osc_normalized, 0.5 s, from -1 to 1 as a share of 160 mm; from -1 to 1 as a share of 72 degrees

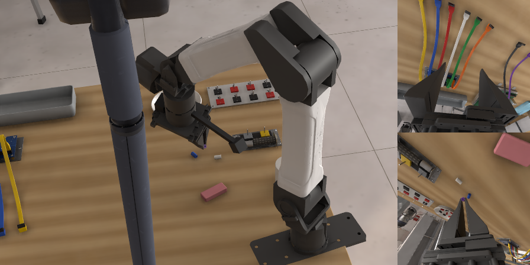R 330 -194 46, 40 -7 -91, -61 72 -32, 7. L 396 297 113, 1 4 -100, 4 100 4, 75. Camera -633 54 925, 74 -19 -65, -31 -95 -8

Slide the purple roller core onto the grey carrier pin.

[0.166, -0.377, 0.046, -0.370, 0.371, 0.190, 1.00, 0.000, 0.000, 0.000, 0.000, 0.000, 0.000, -1.00]
